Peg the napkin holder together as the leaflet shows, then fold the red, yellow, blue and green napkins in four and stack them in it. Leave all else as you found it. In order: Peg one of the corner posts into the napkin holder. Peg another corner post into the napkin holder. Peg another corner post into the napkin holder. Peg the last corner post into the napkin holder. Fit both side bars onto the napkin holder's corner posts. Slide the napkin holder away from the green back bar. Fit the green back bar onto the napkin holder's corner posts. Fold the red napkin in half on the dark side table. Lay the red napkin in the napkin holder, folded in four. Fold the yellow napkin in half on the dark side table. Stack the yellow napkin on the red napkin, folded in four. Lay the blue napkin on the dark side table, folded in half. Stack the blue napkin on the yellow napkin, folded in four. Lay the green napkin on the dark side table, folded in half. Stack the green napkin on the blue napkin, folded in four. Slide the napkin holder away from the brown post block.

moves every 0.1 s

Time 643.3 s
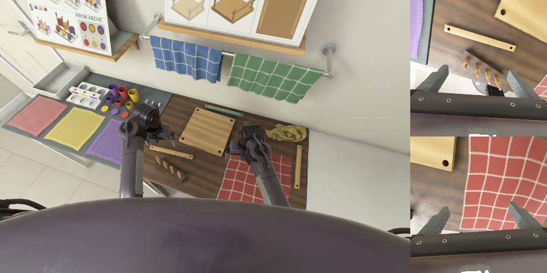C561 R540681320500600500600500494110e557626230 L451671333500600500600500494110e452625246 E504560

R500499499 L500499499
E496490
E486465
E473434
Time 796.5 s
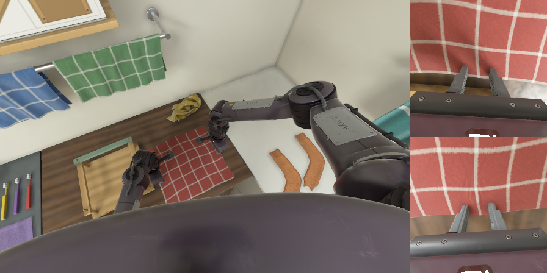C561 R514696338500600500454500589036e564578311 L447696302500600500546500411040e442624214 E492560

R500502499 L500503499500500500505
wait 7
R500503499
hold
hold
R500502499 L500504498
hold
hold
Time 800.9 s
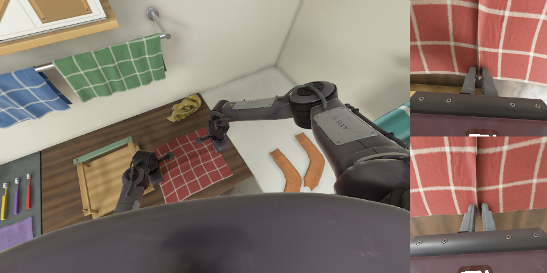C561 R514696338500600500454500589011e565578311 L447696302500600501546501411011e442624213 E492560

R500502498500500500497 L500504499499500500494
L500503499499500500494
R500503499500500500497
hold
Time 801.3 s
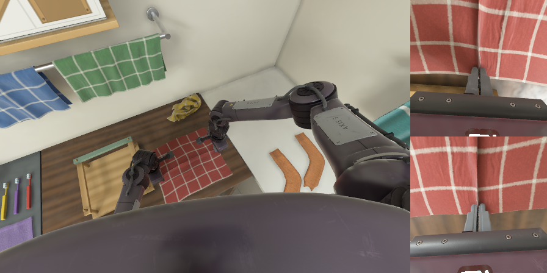C561 R514696338500600500454500589002e564578311 L447696302500600500546500411002e442624214 E492560

hold
hold
R501502499500500500497
hold
hold
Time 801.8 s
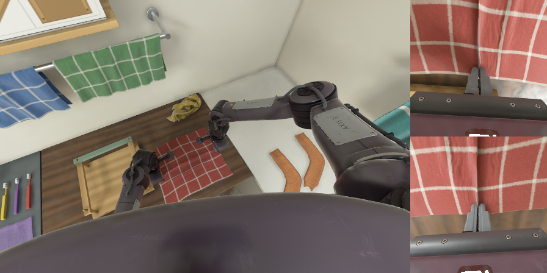C561 R514696338500600500454500589002e564578311 L447696302500600500546500411002e442624213 E492560

R500503499500500500505
hold
hold
L500504499
R501502499
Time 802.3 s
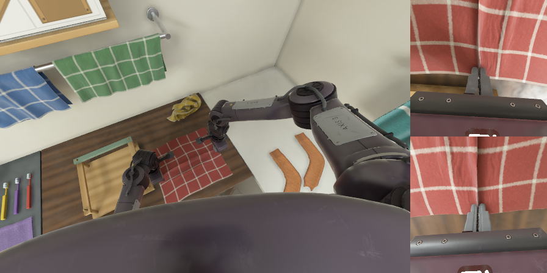C561 R514696338500600500454500589002e564578311 L447696302500600500546500411002e442624214 E492560

L500503499
R500503499
hold
hold
R500502499
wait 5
R501503499
hold
hold
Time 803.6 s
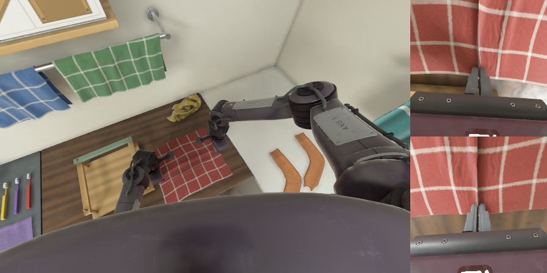C561 R514696338500600500454500589002e564578311 L447696302500600500546500411002e442624214 E492560

R500502499
hold
hold
hold
R500503499
hold
hold
R501502499
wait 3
R500503499
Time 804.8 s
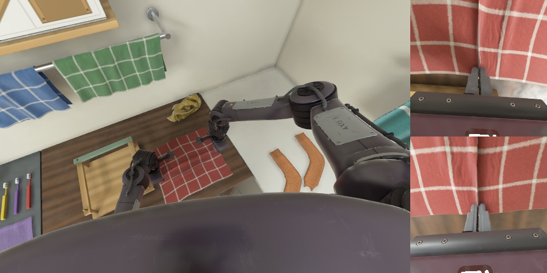C561 R514696338500600500454500589002e564578311 L447696302500600500546500411002e442624214 E492560

hold
hold
R500502499
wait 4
R501503499
hold
hold
R500502499
hold
hold
hold
R500503499
hold
hold
R501501499 L500501499
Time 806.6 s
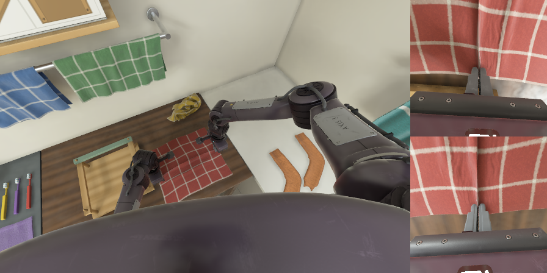C561 R514696338500600500454500589002e564579311 L447696302500600500546500411002e442624214 E492560

R501498498 L500499499
R501494498 L500495498
R501490499 L500491498
R501489498 L500490498
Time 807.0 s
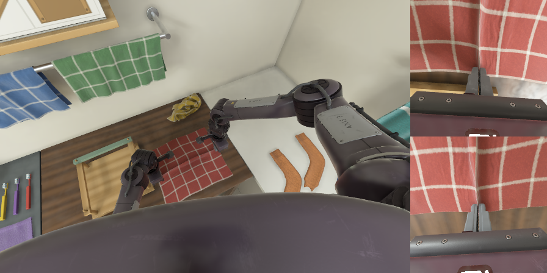C561 R514693338500600500454500589002e566577311 L447693301500600500546500411002e442624212 E492560

R501489498 L500490498
R501490498 L500490499
R501490499 L500491499
R501492500 L500493499
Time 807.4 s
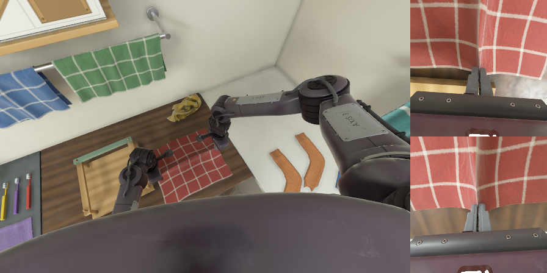C561 R515689337500600500454500589002e568575311 L447689301500600500546500411002e443624211 E492560

R501495500 L500495499
L500497499
R500499499
hold
hold
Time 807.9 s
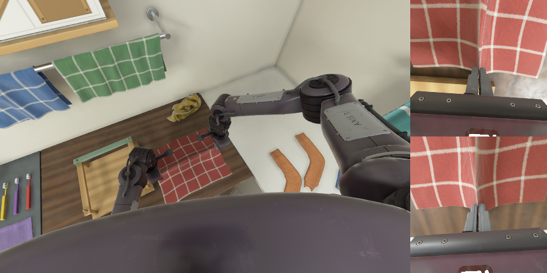C561 R515688337500600500454500589002e569574312 L448688301500600500546500411002e443624211 E492560

R500494499500500500504 L500495499501500500497
R500488499 L500488499
R501481499501500501500 L500482499
R501477499 L500478500501500500504
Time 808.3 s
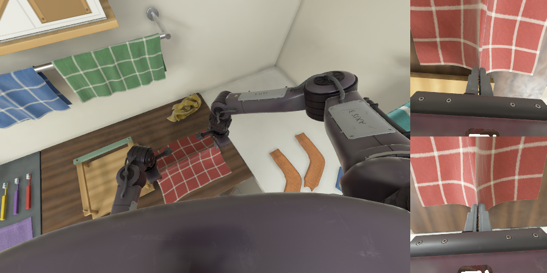C561 R515684337500600500454500589002e571571312 L448685301500600501546501411002e444624210 E492560

R501476499501501500500 L500476500
R500475499501500500500 L500476499501500501500
R500475499501500500500 L499475500
R500475499501500500500e507485501 L499475500
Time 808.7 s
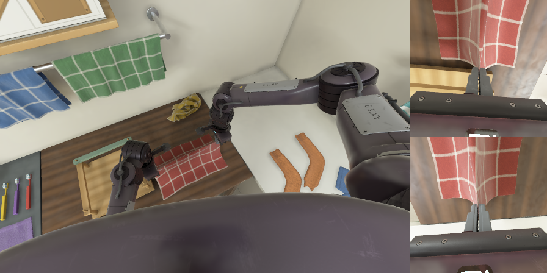C561 R515672338499600502454497589002e576566312 L447673302499600502546503411002e445624210 E492560

R500475499e506485501 L499475500501500501500
R500476499501500501500e505486501 L499476500
R499476500e506487500 L499476501
R498477503501500500500 L498477503501500500500
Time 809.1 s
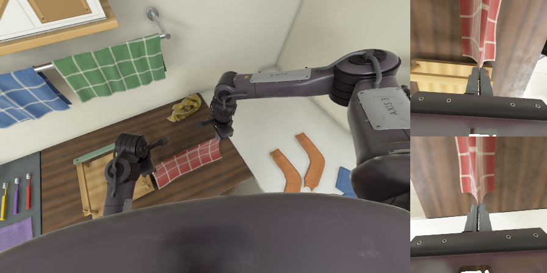C561 R515662338498600504454495589002e579560312 L447662302498600503546504411002e446624211 E492560

R495480509502500501500 L495480509502500501500
R492483514503500501500 L492484514503500502500
R490489518503500501500 L489489518503500502500
R489494520503500502500 L488494520503500501500
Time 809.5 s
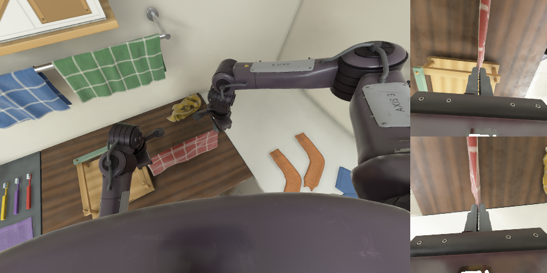C561 R512655344496600507454492588002e577557313 L444655308496600507546508412002e445625217 E492560

R489497521503500502500 L488497521503500501500
R489498521503500501500 L489498521504500502500
R488498521504500501500 L488499521504500502500
R488498521504500502500 L488499521503500502500
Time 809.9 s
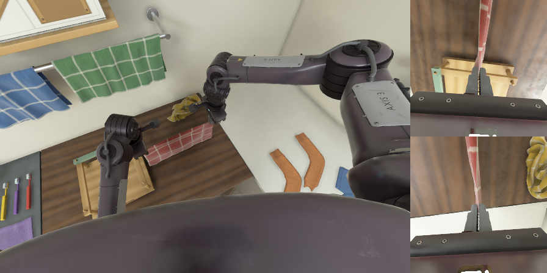C561 R506654353494599511454487588002e572557314 L439654318494599512546513412002e444625224 E492560

R489498521503500502500 L488498521503500502500
R489498521503500502500 L488498522503500502500
R489498521504500501500 L488498522503500502500
R489499520504500501500 L489498520504500501500
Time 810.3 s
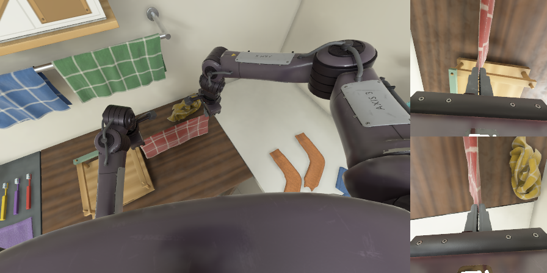C561 R501653363491598516455482587002e566558315 L433654328492598516545518413002e441625232 E492560

R492499515 L492499515503500501500
R496498509502500501500 L495499509
R498498504
hold
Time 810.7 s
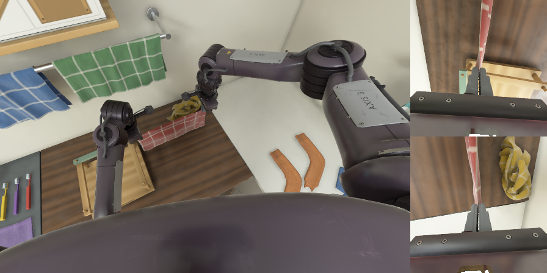C561 R499653368490598519455479587002e563558315 L431654333491598518545520413002e440625236 E492560

hold
hold
hold
hold
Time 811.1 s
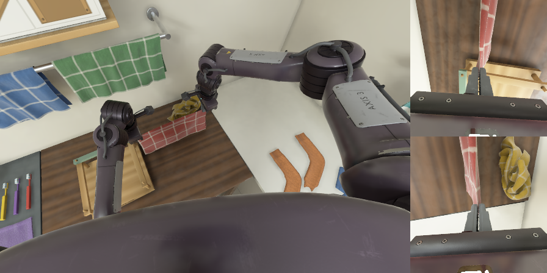C561 R499653368490598519455479587002e563558316 L431654333491598518545520413002e440625236 E492560

hold
L500499499
R502499499
hold
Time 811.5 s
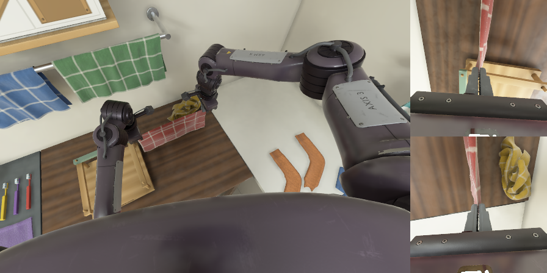C561 R499653368490598519455479587002e563558315 L431654333491598518545520413002e440625236 E492560

hold
hold
hold
hold
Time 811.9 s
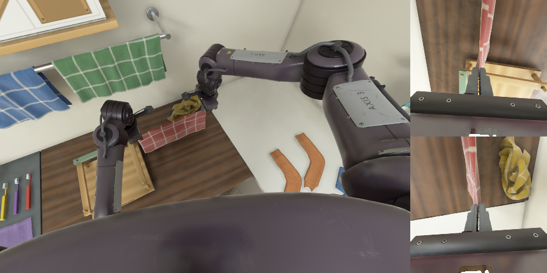C561 R499653368490598519455479587002e563558315 L431654333491598518545520413002e440625236 E492560

hold
hold
hold
hold
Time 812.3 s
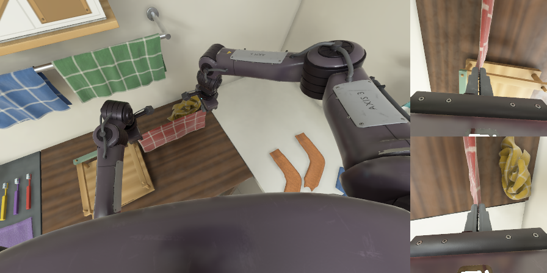C561 R499653368490598519455479587002e563558315 L431654333491598518545520413002e440625236 E492560

hold
hold
hold
R502502497 L501501497501500501500
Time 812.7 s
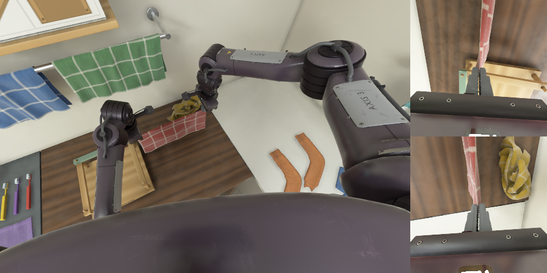C561 R499653368490598519455479587002e563558315 L431654333491598518545520413002e440625236 E492560

R503504495501500501500 L502504495502500501500
R503506493502500501500 L502506493502500501500
R504507492503500501500e507501499 L503507493503500501500
R505508491503500501500 L504508492503500502500
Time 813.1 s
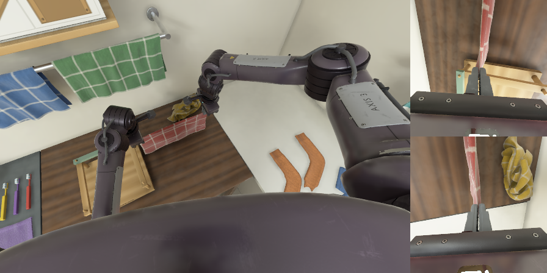C561 R500656366489597520455477586002e566559315 L432656331490597521545523414002e438625231 E492560

R505507491502500501500 L505508491
R505509490502500502500 L504509490502500501500
R505509491503500502500 L505509490503500501500
R505509490503500501500 L505509490503500502500
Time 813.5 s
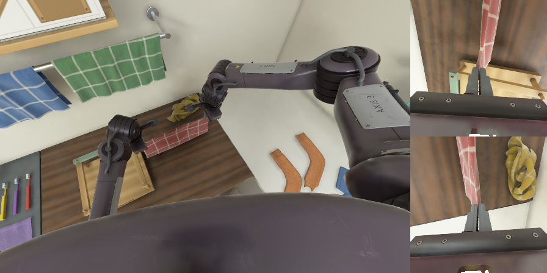C561 R502659363487596524456473585002e571560314 L434660328488596524544527415002e435625224 E492560

R505509490503500501500 L505509489503500502500
R505509489503500502500 L504509489503500501500
R505509489503500502500 L505510490503500501500
R506509490503500501500 L505510490503500502500
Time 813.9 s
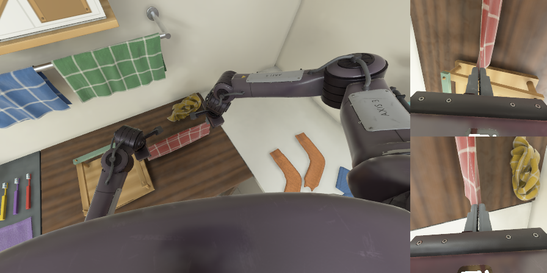C561 R504664358484595529457467584002e576563313 L436665323485595529544532416002e428623218 E492560

R506509490503500501500 L505509490503500502500
R505509490503500501500 L504509489502500501500
R505509490503500502500 L505509489502500501500
R506509490503500502500 L505509490503500501500
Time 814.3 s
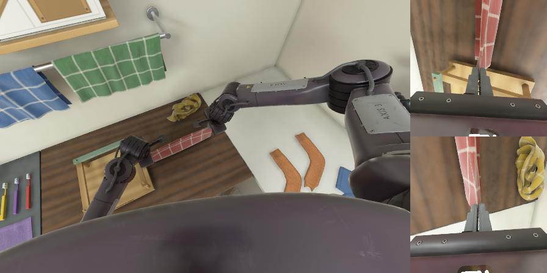C561 R506669354483593533457463582002e580565311 L438669319483593533543537417002e420620215 E492560

R506509489503500501500 L505509490503500502500
R505509490503500501500 L505509490503500502500
R505509490503500501500 L504509490503500501500
R505509490503500502500 L505509489503500501500
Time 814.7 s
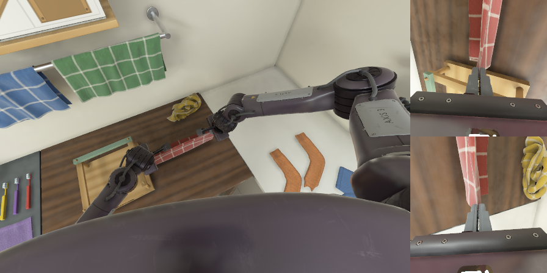C561 R508672351481591536458459581002e584568309 L440673316481591536542541419002e410616214 E492560

R506509490503500502500 L505509489503500502500
R506509489503500501500 L505508490503500502500
R505509490503500501500e504503497 L505509490502500501500
R505509490503500502500e504502497 L505509490502500501500
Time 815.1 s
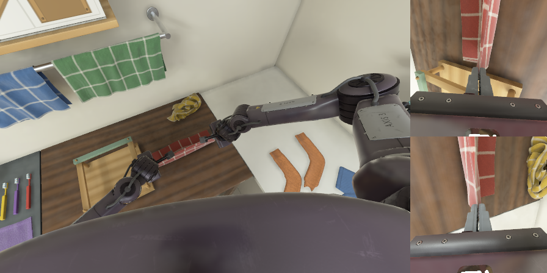C561 R511677346479589540459454579002e587570307 L443678311479589540541545421002e401611217 E492560

R506509489503500502500 L505509490503500502500e491494509
R506509489503500501500 L505509489503500502500e492495510
R505508490503500501500 L505509489503500502500e492496512
R505508491502500501500 L505508491e495497511
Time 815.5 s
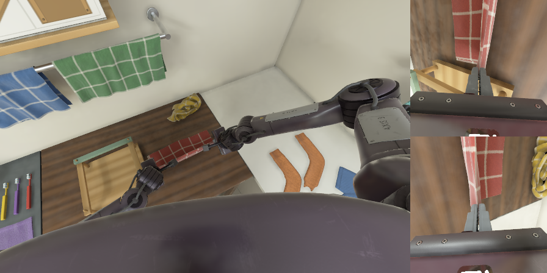C561 R513681342477587544460451577002e589572305 L444682307478587544540549423002e397609222 E492560

R505507492502500501500 L504508491502500501500
R505507492502500501500 L504507492
R504507492502500501500 L504507491501500501500
R504507491502500501500 L505507491502500501500
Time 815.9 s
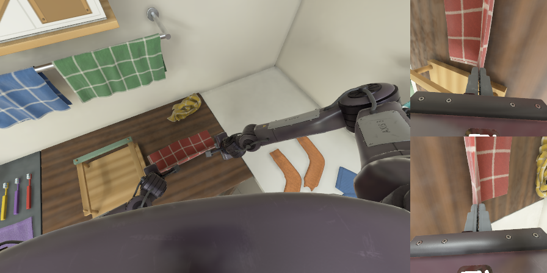C561 R515685339476585546460448576002e590574304 L446686303476586546539552424002e396608226 E492560

R505507491e505509494 L504507491502500501500
R505507492502500501500e507510492 L504507492502500501500
R504507492502500501500e505509493 L504507491
R504507492502500501500e504509493 L504507491501500501500
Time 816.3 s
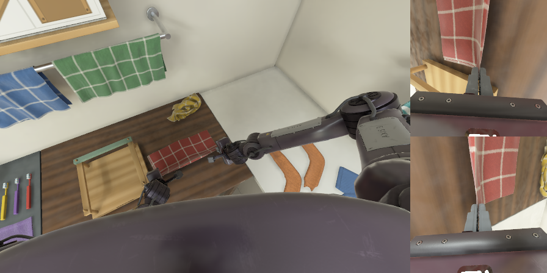C561 R516688335475584548461446575002e593577301 L448689300476584548539554425002e397609228 E492560

R504507492502500501500e505508493 L504507491502500501500
R505507492502500501500e504509493 L504507492502500501500
R504506492e504508493 L504507492501500501500
R503505494501500501500 L503505494501500501500
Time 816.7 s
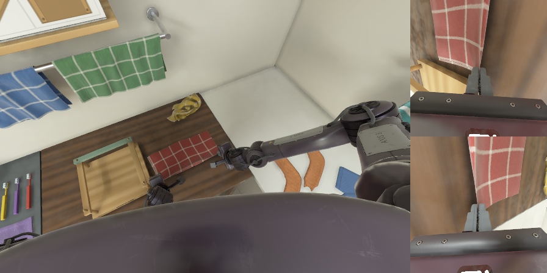C561 R518692332474583550462444573002e595581298 L450692297475583550538556427002e399610230 E492560

R502503496 L502503496501500501500
R501501497501500500500
L500500498
hold
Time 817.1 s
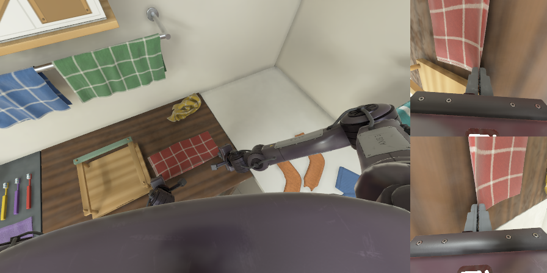C561 R519693331473582551462443573002e595582297 L451693296474582551538557427002e400611230 E492560

hold
hold
hold
R500499500
R499499500
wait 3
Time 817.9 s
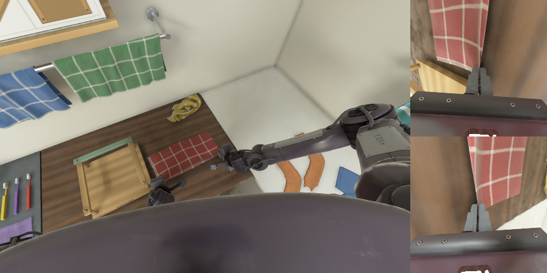C561 R518693331473582551462443573002e595582297 L450693296474582551538557427002e400611230 E492560

R500498499500500500522 L500498499500500500522
R500497499 L500496499
R500497500
R500498499 L500498499
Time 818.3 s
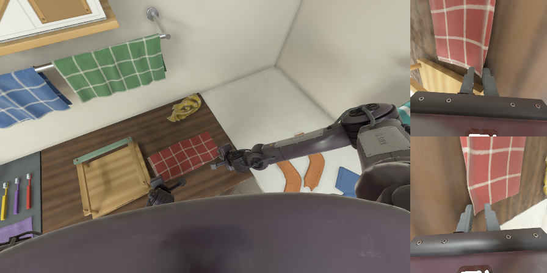C561 R518692331473582551462443573024e595582297 L450693296474582551538557427022e399611230 E492560

R500498499
R501499498
R503499495 L503499495
R505499491e506503494 L505499490
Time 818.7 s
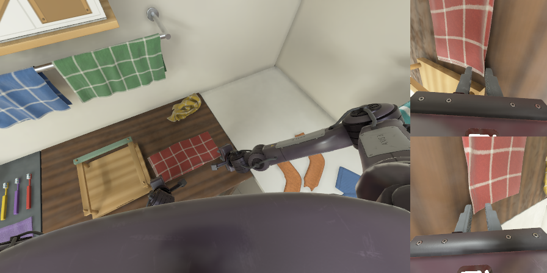C561 R519692330473582551462443573024e596581297 L451692294474582551538557427024e399611230 E492560

R506498488e510504490 L506498488
R506495487e510502491 L506495488
R505488489 L506488489
R503483491 L504483491
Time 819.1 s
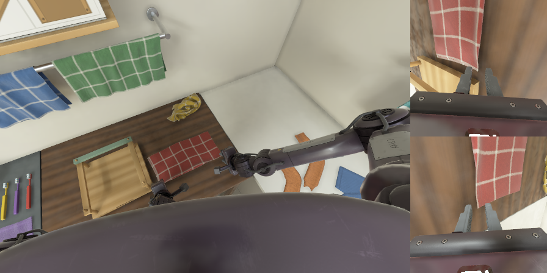C561 R521688325473582551462443573024e600581294 L453689290474582551538557427024e400611232 E492560

R502480495 L502480495
R501479498 L501480498
R500486499 L500486499
hold
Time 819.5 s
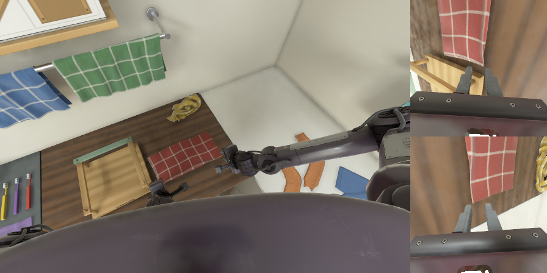C561 R522681324473582551462443573024e605577292 L454682289474582551538557427024e400611234 E492560

hold
hold
R498500498498504500500 L500500504499503499500
R496500497496507500503 L500499509496507499503
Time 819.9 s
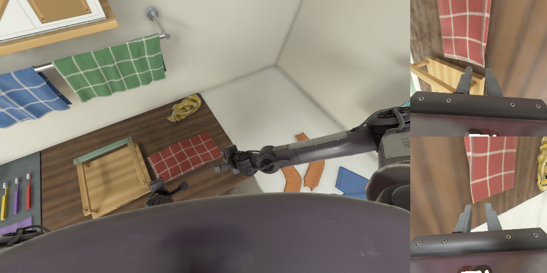C561 R521682324475583550465444575024e604578292 L454682291476583550535556425024e399610234 E492560

R493499496494510500500 L499498512494509498500
R492499495493512501505 L499498514493511497505e485489468
R492499495493512501500 L499497515492513497500e495495460
R493499495493512500500 L499496514492513498500e507503461
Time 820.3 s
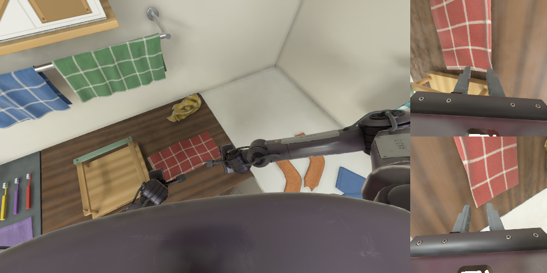C561 R519681323481587546478451584029e602581292 L454681297485588545525547415029e394606223 E492560

R493499495492513500500 L499496514492513498500e520512464
R493499495491514500500 L498497516491513497500e534520468
R492499495491514500503 L496498516491513497503e548526477
R491499494491515500500 L495498516491514498500
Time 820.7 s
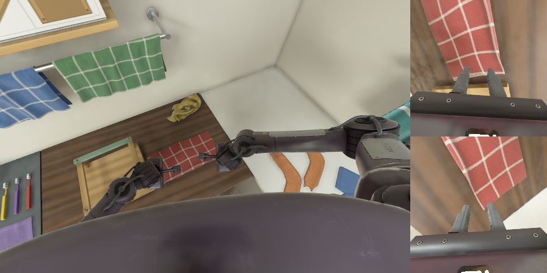C561 R515681321490593536499464593032e596587293 L453680305498594533507533406032e407614210 E492560

R492499494491515500500 L496498517490515498500
R491499494491515500500e479513505 L497497517490514497500
R491500495491515501504 L499497516491514497504
R491499495491515500500 L501498516491514498500
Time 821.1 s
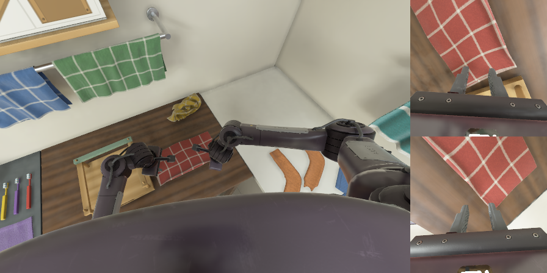C561 R511681319496597526518476595036e588593294 L451680312506598520490521403036e436624217 E492560

R490499494492515500500 L504498517492515498500
R486499495494515501500 L507498517494516500500
R485500496496515502500 L508499517497516502500
R483499496498515502500 L508500518498517502500
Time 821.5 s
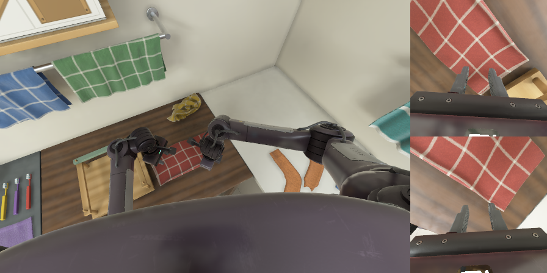C561 R505681317499599516543486589036e579598294 L454680320510599508464512408036e448625232 E492560

R483500496498515502504 L510501518498517502504
R483500496497515502500 L512502518498517502500
R483500497497515502505 L512502518498517502505
R483500497498515503500 L513502518498517502500
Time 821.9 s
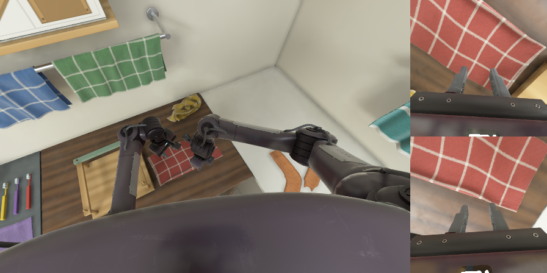C561 R498681316499599513560490579038e571601294 L459681328509600503443508418041e447623246 E492560

R483501497498515503504 L513501518498517501500
R483501497497515502500 L512501517498516501500
R483500497497515502500 L513501517498516502500
R483500497498515502500 L512502518498517502500
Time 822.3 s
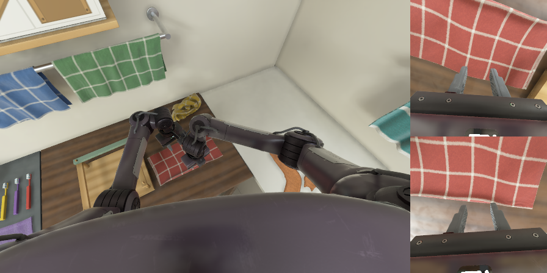C561 R490682315498600508579496561042e564604293 L466682337506600496422502438041e444618259 E492560

R485502498498514502500 L511503516498516501503
R488506498498511502500 L508506512498512501500
R492510498499508501500 L505510508499508501500
R496513498 L502513503
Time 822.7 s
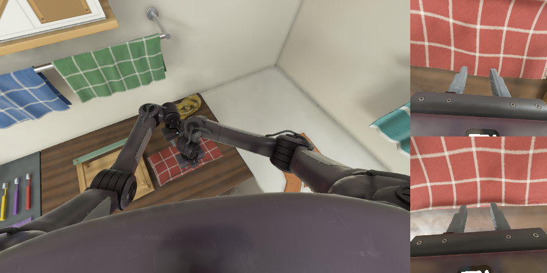C561 R485685314497600506588499548042e559606292 L469686342503600493412499452044e442612269 E492560

R499515499 L501515499501501500500
R500516499 L501516499
R500515499 L500514499
R500511499500500501500 L500510499
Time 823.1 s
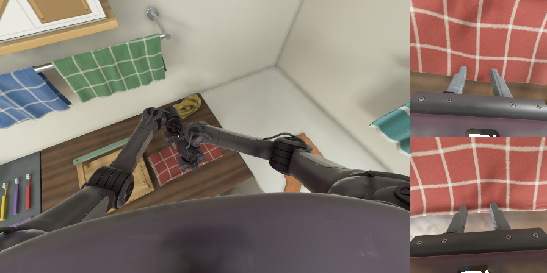C561 R484692314497600506588499548042e558607291 L469693342503600493412500452044e441611270 E492560

R500506499 L500506499
hold
hold
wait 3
R501500499 L500500498
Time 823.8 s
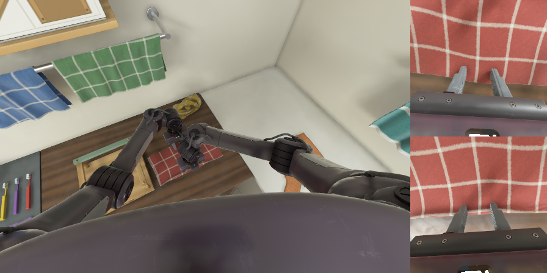C561 R484693314497600506588500548042e559607290 L469694342503600494412500452044e440610271 E492560

R501501499 L501501498
R500502499 L501502498
R500502499 L501503499
R500502499 L500503499
